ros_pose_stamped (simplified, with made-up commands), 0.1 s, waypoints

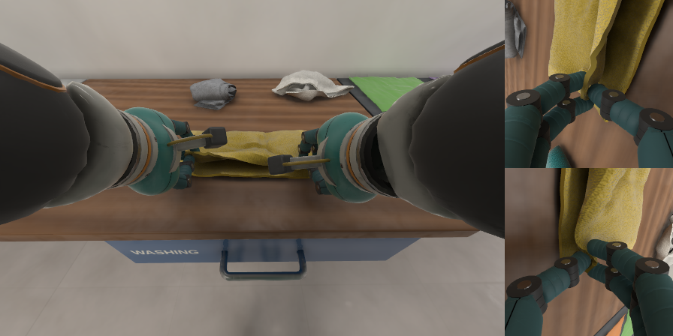R 404 -98 834, 71 1 -70, 69 15 71, 0, tips 0 -7 147, 12 6 148, -12 5 147. L 414 109 837, 73 0 -68, -67 -15 -72, 0, tips 0 8 145, 12 -7 147, -12 -2 147. Base. Head 0 45. Camera 189 0 1033, 71 0 -71, 0 -100 0
right_pose: {position: {x: 0.4044, y: -0.0976, z: 0.8343}, orientation: {x: 0.602, y: 0.699, z: 0.255, w: 0.289}}
right_gripper: {position: 0.0000}
right_thumb: {thumb_x: 0.0000, thumb_y: -0.0070, thumb_z: 0.1465}
right_index: {index_x: 0.0115, index_y: 0.0065, index_z: 0.1480}
right_middle: {middle_x: -0.0115, middle_y: 0.0047, middle_z: 0.1471}
left_pose: {position: {x: 0.4145, y: 0.1086, z: 0.8375}, orientation: {x: -0.696, y: 0.597, z: -0.301, w: 0.262}}
left_gripper: {position: 0.0000}
left_thumb: {thumb_x: 0.0000, thumb_y: 0.0078, thumb_z: 0.1452}
left_index: {index_x: 0.0115, index_y: -0.0071, index_z: 0.1475}
left_middle: {middle_x: -0.0115, middle_y: -0.0019, middle_z: 0.1466}
base: {forward: 0.0000, left: 0.0000, turn_left: 0.000}
head: {pan: 0.001, tilt: 0.785}

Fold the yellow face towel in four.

right_pose: {position: {x: 0.4042, y: -0.0975, z: 0.8346}, orientation: {x: 0.602, y: 0.700, z: 0.254, w: 0.288}}
right_thumb: {thumb_x: 0.0000, thumb_y: 0.0086, thumb_z: 0.1381}
right_index: {index_x: 0.0115, index_y: -0.0067, index_z: 0.1411}
right_middle: {middle_x: -0.0115, middle_y: -0.0058, middle_z: 0.1411}
left_pose: {position: {x: 0.4146, y: 0.1088, z: 0.8377}, orientation: {x: -0.699, y: 0.594, z: -0.302, w: 0.260}}
left_thumb: {thumb_x: 0.0000, thumb_y: -0.0050, thumb_z: 0.1388}
left_index: {index_x: 0.0115, index_y: 0.0039, index_z: 0.1415}
left_middle: {middle_x: -0.0115, middle_y: 0.0071, middle_z: 0.1416}
base: {forward: -0.0001, left: -0.0004, turn_left: 0.000}
